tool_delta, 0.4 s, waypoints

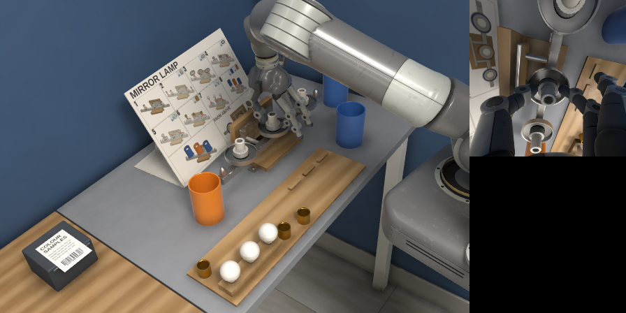R 30 839 1212, 3 100 -2, 86 -4 -51, 39, tips 0 -31 175, 30 95 176, 0 31 178, -30 94 176. Base. Camera 948, -6 62 78, 100 9 0

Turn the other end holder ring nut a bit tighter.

R499500467500500500503t500497501i500517491m500500500r500515492 B500500500
